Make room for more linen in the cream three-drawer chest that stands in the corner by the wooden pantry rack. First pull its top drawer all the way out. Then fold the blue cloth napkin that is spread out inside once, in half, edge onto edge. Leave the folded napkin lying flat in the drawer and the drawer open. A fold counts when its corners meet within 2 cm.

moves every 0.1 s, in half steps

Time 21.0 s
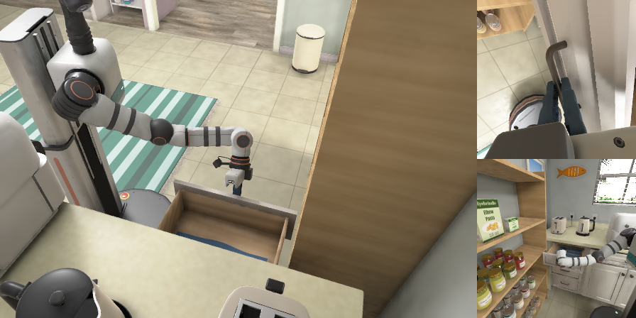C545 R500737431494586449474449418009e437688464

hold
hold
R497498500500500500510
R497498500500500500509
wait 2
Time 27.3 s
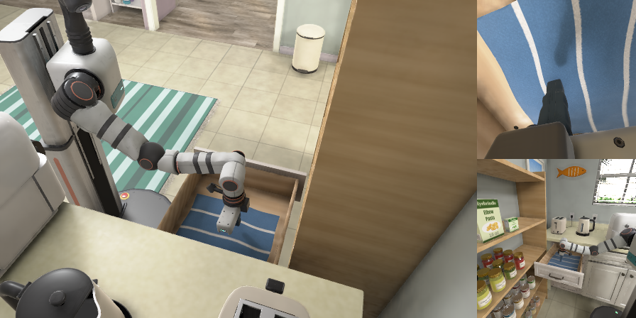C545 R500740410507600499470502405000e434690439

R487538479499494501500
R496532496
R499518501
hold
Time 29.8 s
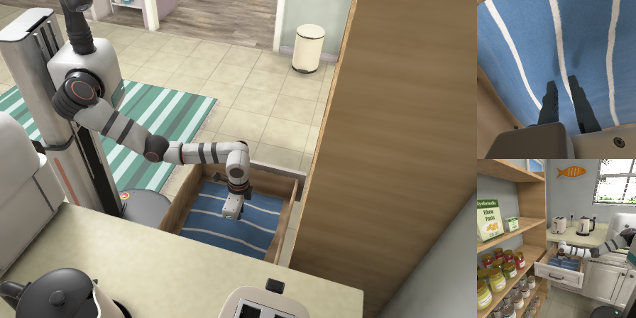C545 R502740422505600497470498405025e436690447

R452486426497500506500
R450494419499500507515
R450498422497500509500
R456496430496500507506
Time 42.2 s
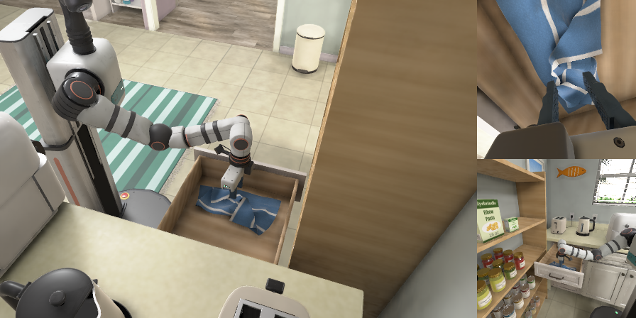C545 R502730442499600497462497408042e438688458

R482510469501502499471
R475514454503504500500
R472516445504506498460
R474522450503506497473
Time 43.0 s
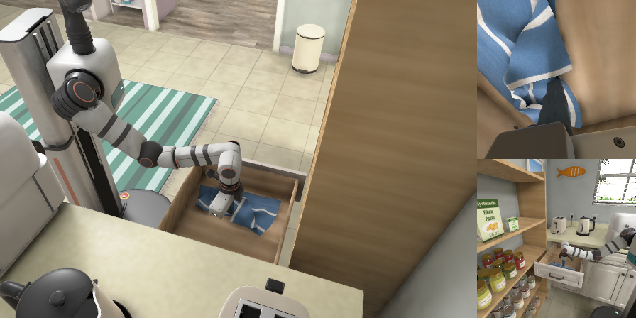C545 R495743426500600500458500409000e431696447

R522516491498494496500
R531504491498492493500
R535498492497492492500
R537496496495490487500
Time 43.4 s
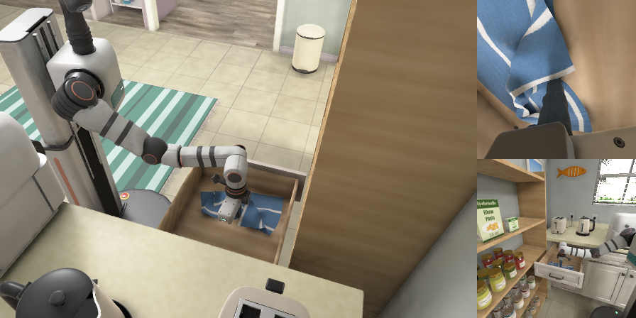C545 R502744424505600499463501407000e435692446

R535496501495490485500
R531494502495490485500
R527494501495492487500
hold
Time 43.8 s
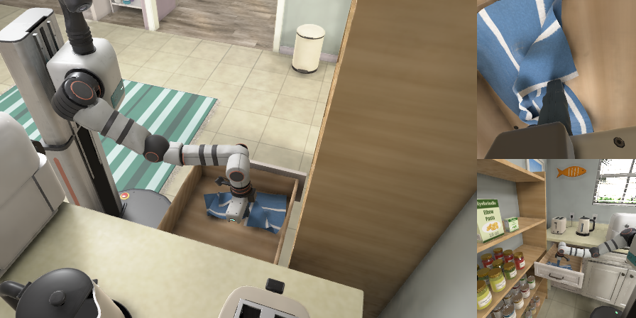C545 R509743424515599497470502405000e436690447

R504498501
hold
R499498501
R496500502
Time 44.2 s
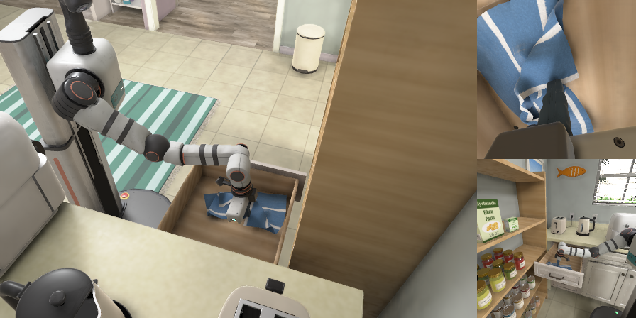C545 R509743424515599497470502405000e437689447

R484502499500504506500
R472504495502508510500
R462504488503508511500
R454502484503508511500
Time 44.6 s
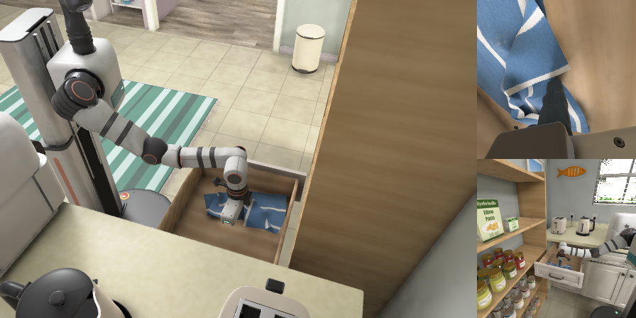C545 R502744421508600498465501406000e435691446

R453500483503510508500
R453498483503510508500
R457494484503512508500
R464486485503516508500
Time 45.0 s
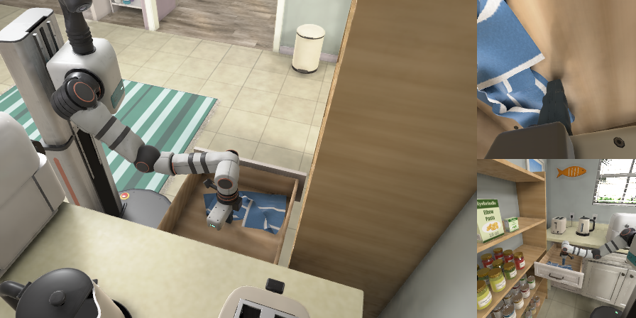C545 R493744417502600499456500410000e430697442

R477470492503522506500
R491458497501528501500
R497458500500526500500
R497464500500522500500
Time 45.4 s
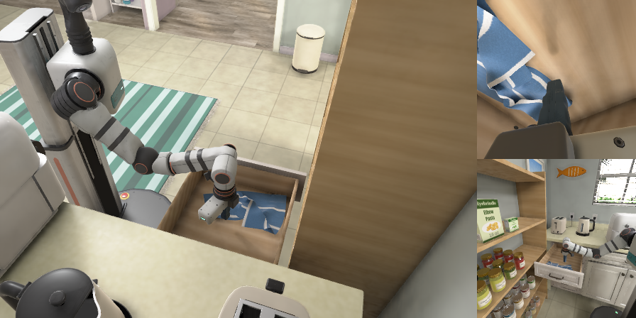C545 R491735416501600500440500420000e429696440

R497480500
R499494501
hold
R497498503500500500500
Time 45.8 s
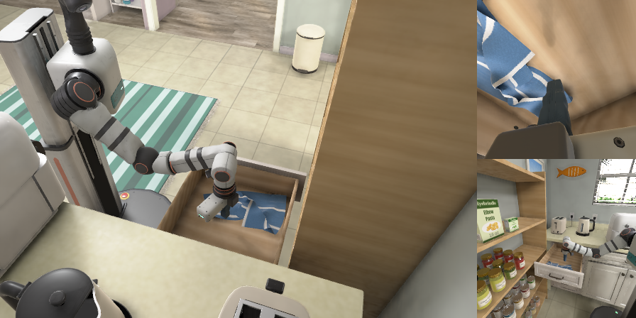C545 R491734416501600500437501422000e429696440

R497498503
hold
R502500504
R514502514
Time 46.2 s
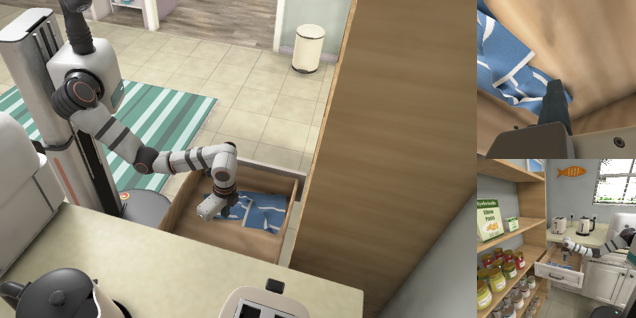C545 R491734416501600500437501422000e429696440

R529506525499500499500
R543508536497502497500
R547512540498502496500
R539522532498500496500
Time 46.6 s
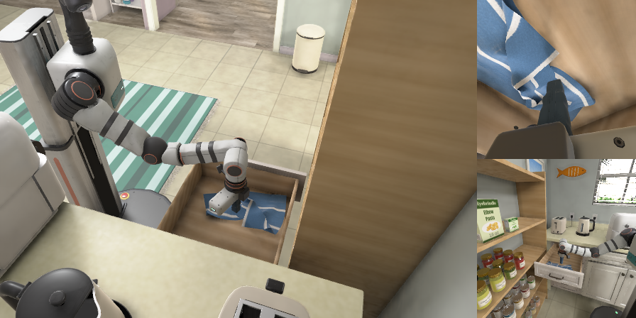C545 R501737424502600499437501423000e435691446

R524534521
R513536510
R506530506
R502516504
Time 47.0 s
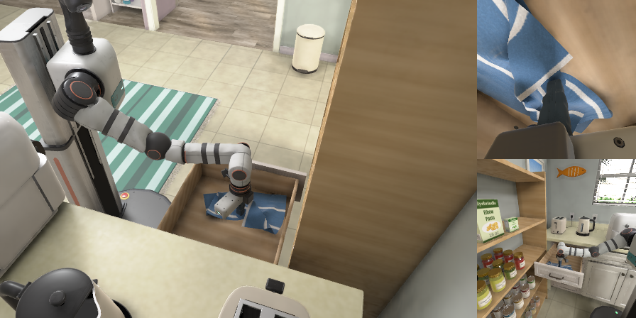C545 R503745426503600499437501423000e438688448

R500504503
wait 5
R499500501
hold
hold
hold
R496500499
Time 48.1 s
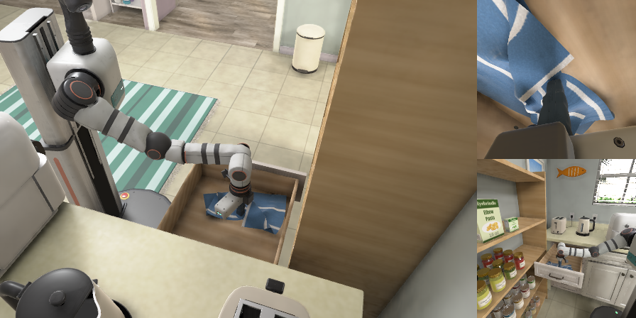C545 R504745426503600499437501423000e438688448

R486500492
R476500485
R471500481
R470500479
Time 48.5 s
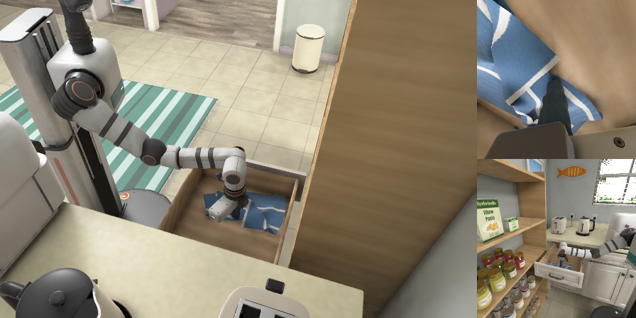C545 R499745422503600499437501423000e434693446

R468502481
R470504479
R471504481
R473504482
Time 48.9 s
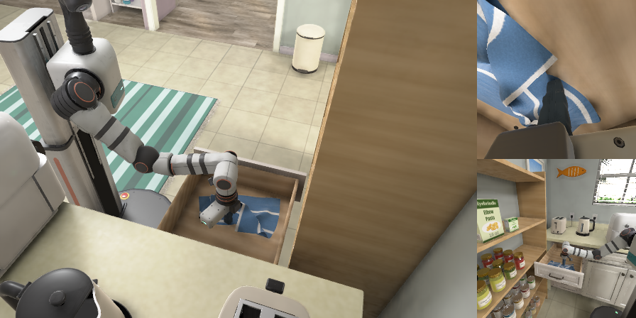C545 R493746417504600499437501423000e429698442

R480504489
hold
hold
hold
R499486501
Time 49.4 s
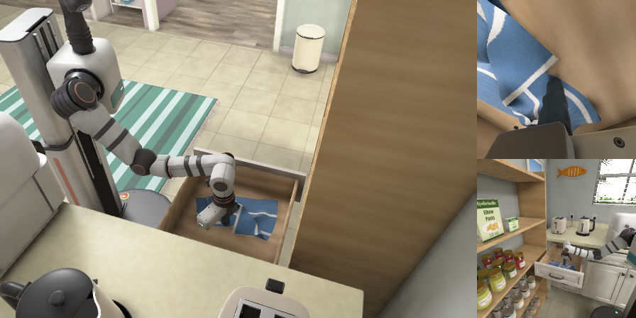C545 R491745416503600499437501423000e427699441

R499472499
R500458492500502500500
R500454483499506499500
R500464477499506499500
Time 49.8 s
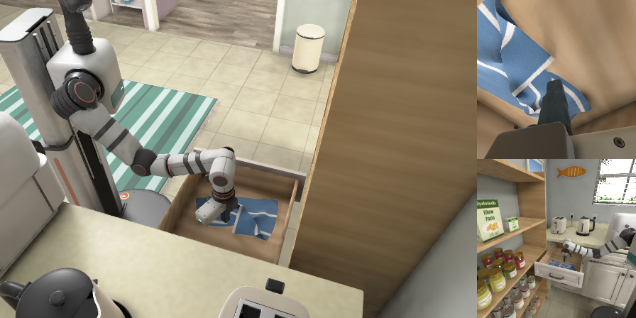C545 R491737413504600498434501424000e428698439

R501480476500506497500
R500492486
R500496497500502500500
R499498501
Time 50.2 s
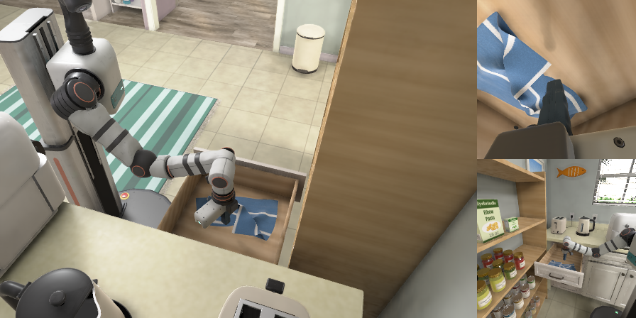C545 R491735410504600499433502426000e428696437

hold
R499500501500498500500
R504502498500492500500
R511504497499484501500
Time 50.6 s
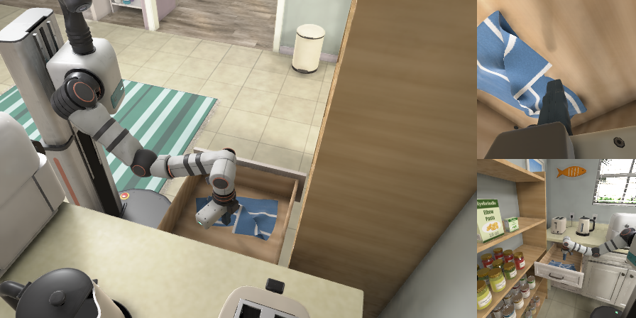C545 R492736410504600499436502423000e429696437

R515506495499476501500
R518508495499472501500
R518510493497470500500
R518512493499470499500
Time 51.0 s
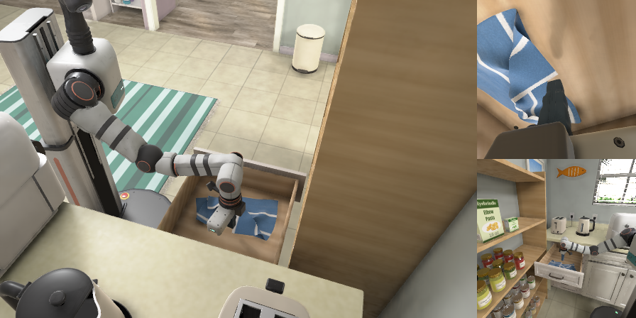C545 R497738408503600499455500411000e433691437

R513520495500478500500
R507530498499488501500
R503530500
R500524503499500499500
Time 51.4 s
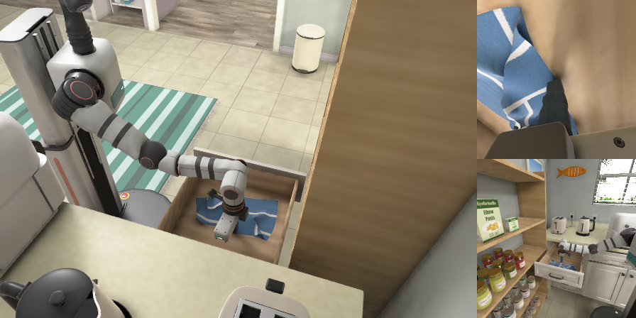C545 R498744408502600499462500407000e436688437

R499514501
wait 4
R499502501
hold
hold
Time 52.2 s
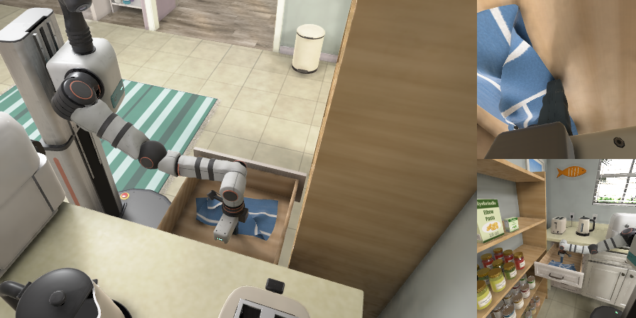C545 R498746408503600499462500408000e436688437

R497502494
R494502483
R491502475
R490502473
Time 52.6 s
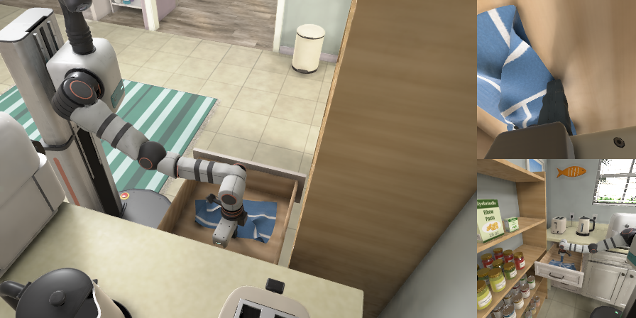C545 R497746404503600499462500407000e436687436

R490502473
R491502472
R494502477
R496502490
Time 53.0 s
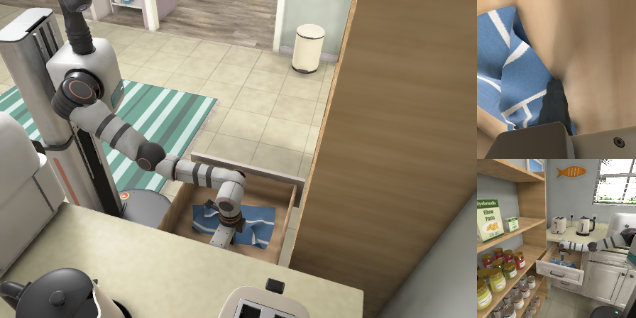C545 R496746399503600499462500408000e436685433

hold
hold
R499482501
R500466503499504499514
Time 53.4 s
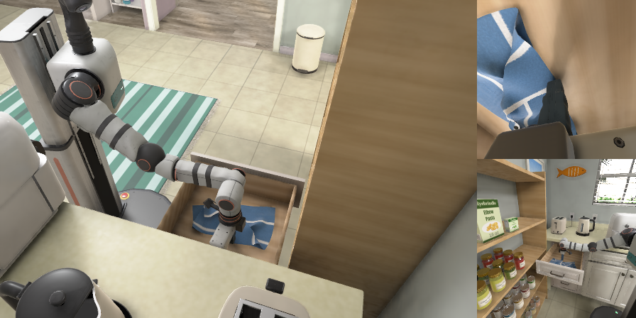C545 R496743398503600499462500408000e435685433

R504468507500518497500
R509476514501534499528
R514482517501542499500
R514490517501544499522
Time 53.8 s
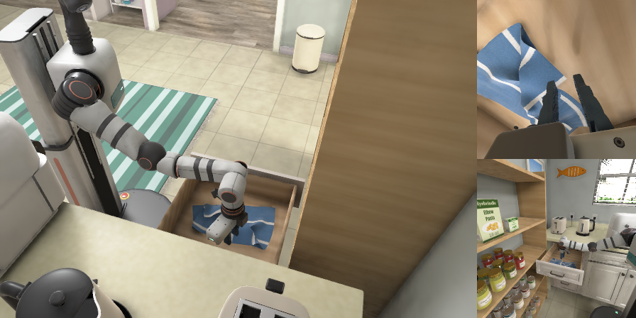C545 R499739401504600498439501421033e436685434

R514492517501544499500
R512492517501542499508
R509492514501534499500
R509494511501526499500
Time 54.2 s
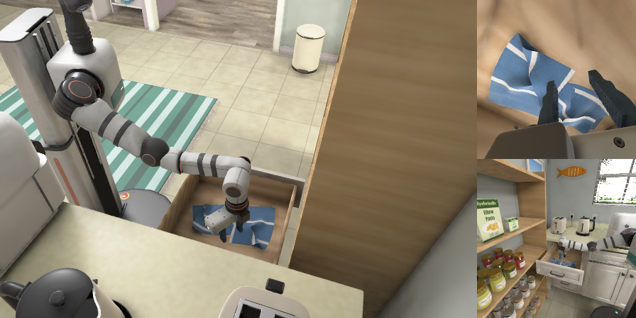C545 R502737404505600498418503443050e438683436

R504496507501514499500
hold
hold
hold
hold
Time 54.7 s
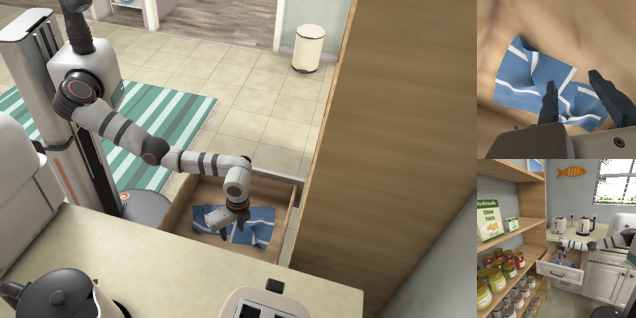C545 R502737404505600498416503446050e439682436

R486504489499500501471
R473512477500500503460
R471522475502500504460
R478528479502500504472
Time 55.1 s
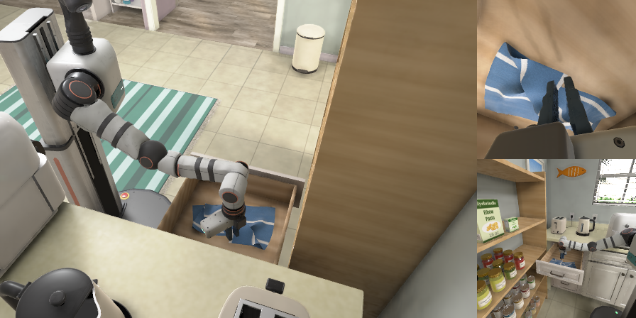C545 R498740400503600499416502446007e437684433

R487528490
R496524499
R499514501
hold
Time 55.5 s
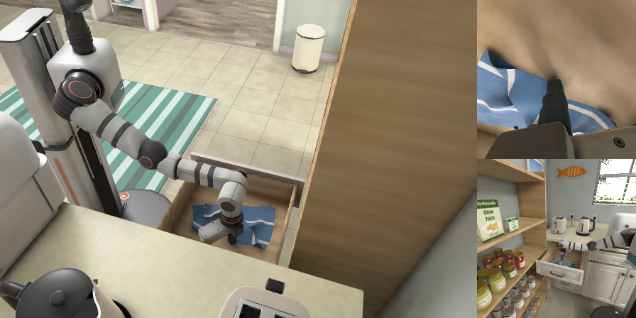C545 R497746399502600499416501446000e437683433

hold
hold
R496500496
R490500485
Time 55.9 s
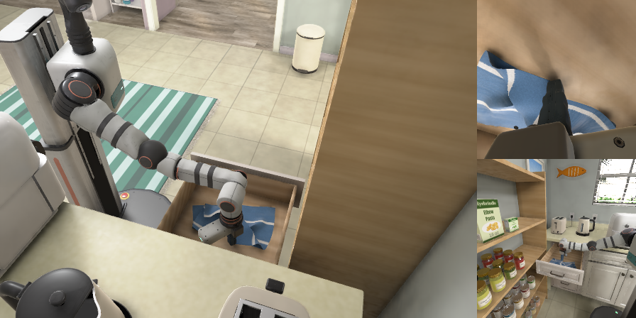C545 R496746398502600499416501446000e437683433

R488498475
R488500472
R487500473
R487500473
